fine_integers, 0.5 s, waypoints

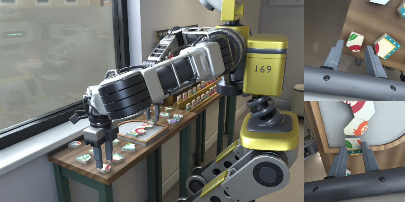R 345 -47 46, 0 -1 -100, 100 0 0, 28. L 354 304 37, 0 0 -100, -5 -100 0, 41. Base. Camera -106 953 488, 39 -86 -32, -91 -40 -3
34493,-4699,4634,22139,22247,-66,2757,35426,30431,3710,31404,-837,53,4072,0,0,0

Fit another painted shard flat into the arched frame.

34651,-4439,4045,22155,22240,-50,2273,35384,30428,2752,31381,-784,33,4072,-4,-1,0
